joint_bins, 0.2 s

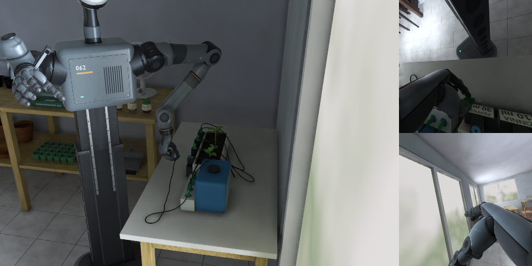R joints -52 100 76 139 -136 46 -56, 504 -207 636, 72 51 -47, 69 -58 44, 96, tips 17 -13 122, 29 106 123, 6 107 125, -18 107 121. L joints -26 89 -80 133 -33 -49 20, 50 325 97, 8 65 -75, -17 75 63, 0, tips 16 -36 123, 24 -58 125, 6 -45 64, -14 -43 56. Torso joints 849. Base. Camera 1576 -243 997, -82 37 -43, 41 91 1

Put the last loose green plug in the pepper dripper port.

128 128 128 128 128 128 128 255 128 128 128 128 128 128 128 128 128 128 128 128 116 126 133 124 100 114 163 0 127 134 130 128 121 131 128 128 128 128 128 128 128 128 128 128
